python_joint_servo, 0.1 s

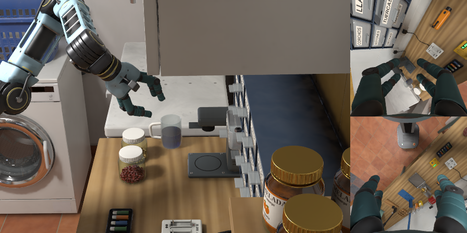R joints 165 -4 -128 56 -11 111 138, 349 7 218, 0 0 -100, 0 100 0, 112, tips 19 -66 131, 19 66 131, -19 66 131, -19 -66 131. L joints 5 134 13 117 -83 91 -72, 412 438 69, 24 60 -77, -12 -76 -63, 33, tips 19 24 131, 19 -25 132, -19 -25 132, -19 25 132. Torso joints 850. Camera 1312 -329 716, -63 59 -50, 70 72 -2
right.servo_j([2.872, -0.070, -2.230, 0.975, -0.184, 1.938, 2.406])
right.gripper.move(0.112)
right.move_thumb(0.019, -0.066, 0.131)
right.move_index(0.019, 0.066, 0.131)
right.move_middle(-0.019, 0.066, 0.131)
right.move_ring(-0.019, -0.066, 0.131)
left.servo_j([0.096, 2.334, 0.233, 2.041, -1.445, 1.582, -1.257])
left.gripper.move(0.033)
left.move_thumb(0.019, 0.024, 0.131)
left.move_index(0.019, -0.025, 0.132)
left.move_middle(-0.019, -0.025, 0.132)
left.move_ring(-0.019, 0.025, 0.132)
torso.move(0.850)

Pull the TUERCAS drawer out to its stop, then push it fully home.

right.servo_j([2.871, -0.071, -2.229, 0.973, -0.183, 1.939, 2.407])
left.servo_j([-0.031, 2.356, 0.254, 2.116, -1.686, 1.527, -1.138])
left.gripper.move(0.026)
left.move_thumb(0.019, 0.023, 0.131)
left.move_index(0.019, -0.023, 0.132)
left.move_middle(-0.019, -0.023, 0.132)
left.move_ring(-0.019, 0.023, 0.132)
